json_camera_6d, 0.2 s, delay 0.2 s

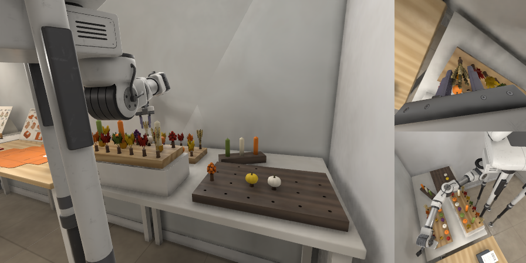R -317 -33 1222, 5 97 22, 93 -13 35, 34. Base. Camera 382, -5 -97 -23
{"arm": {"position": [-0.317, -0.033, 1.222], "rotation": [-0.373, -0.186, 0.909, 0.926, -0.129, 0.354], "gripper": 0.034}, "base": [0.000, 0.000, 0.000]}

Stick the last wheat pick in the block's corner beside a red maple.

{"arm": {"position": [-0.317, -0.027, 1.223], "rotation": [-0.373, -0.186, 0.909, 0.926, -0.129, 0.354], "gripper": 0.030}, "base": [0.000, 0.000, 0.000]}
